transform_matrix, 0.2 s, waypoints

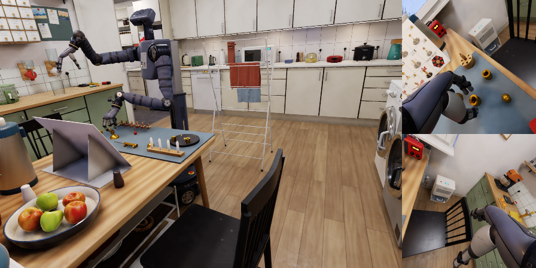R 608 -59 1187, 0 0 -100, 100 0 0, 96, tips 15 -12 123, 21 106 124, 4 106 125, -13 107 122, -28 104 102. L 471 186 801, 0 0 -100, -92 -39 0, 36, tips 15 -21 124, 24 -72 126, 6 -72 125, -10 -40 66, -21 -39 59. Base. Camera 719 1753 1270, -48 -80 -35, -84 53 -7
right matrix: 0.000 1.000 -0.001 0.608 1.000 0.000 -0.001 -0.059 -0.001 -0.001 -1.000 1.187; gripper: 0.096; thumb: 0.015 -0.012 0.123; index: 0.021 0.106 0.124; middle: 0.004 0.106 0.125; ring: -0.013 0.107 0.122; little: -0.028 0.104 0.102
left matrix: 0.385 -0.923 -0.004 0.471 -0.923 -0.385 0.002 0.186 -0.003 0.003 -1.000 0.801; gripper: 0.036; thumb: 0.015 -0.021 0.124; index: 0.024 -0.072 0.126; middle: 0.006 -0.072 0.125; ring: -0.010 -0.040 0.066; little: -0.021 -0.039 0.059
base: 0.000 0.000 0.000

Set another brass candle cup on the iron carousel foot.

right matrix: 0.000 1.000 -0.001 0.607 1.000 0.000 0.000 -0.058 0.000 -0.001 -1.000 1.187
left matrix: 0.385 -0.923 -0.003 0.470 -0.923 -0.385 0.002 0.187 -0.003 0.002 -1.000 0.784; gripper: 0.024; thumb: 0.015 -0.027 0.124; index: 0.024 -0.064 0.126; middle: 0.006 -0.065 0.125; ring: -0.010 -0.040 0.065
